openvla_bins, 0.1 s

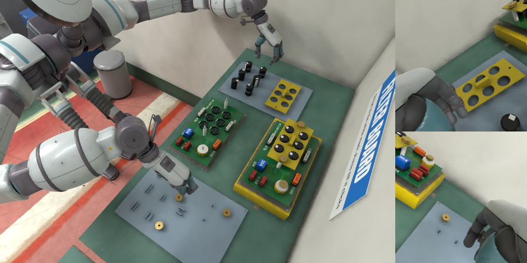R -69 175 842, -1 59 81, 84 45 -31, 34, tips 23 21 139, 23 96 140, 9 54 92. L 328 -358 1239, -1 59 81, -84 -45 31, 49, tips 22 -23 153, 33 -92 154, 9 -93 154. Base. Camera 1721, 2 -58 -81

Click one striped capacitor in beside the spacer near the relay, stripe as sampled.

128 128 128 128 128 128 73 128 128 128 128 128 128 128 128 128 128 130 131 128 128 128 110 128 128 128 128 127 128 128 127 128 128 128 128
